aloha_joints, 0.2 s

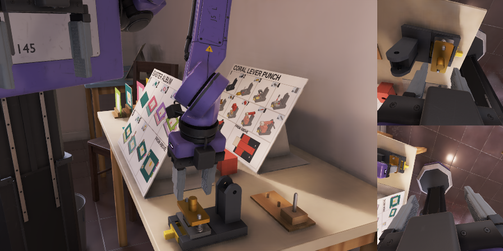R joints 170 27 36 133 -14 -70 72, 334 -132 1134, 0 0 -100, 0 -100 0, 94. L joints 123 1 29 108 -32 -47 40, 388 100 884, -17 10 -98, -50 -87 0, 48. Torso joints 819. Base. Camera 733 -337 1190, -60 74 -30, 78 63 -1
[2.139, 0.025, 0.502, 1.881, -0.564, -0.817, 0.702, 0.51, 2.962, 0.474, 0.620, 2.318, -0.242, -1.217, 1.264, 1.00, 0.819, 0.000, 0.000, 0.000]

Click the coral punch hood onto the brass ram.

[2.152, 0.036, 0.507, 1.888, -0.557, -0.830, 0.702, 0.51, 2.963, 0.474, 0.620, 2.318, -0.242, -1.217, 1.264, 1.00, 0.819, 0.000, 0.000, 0.000]
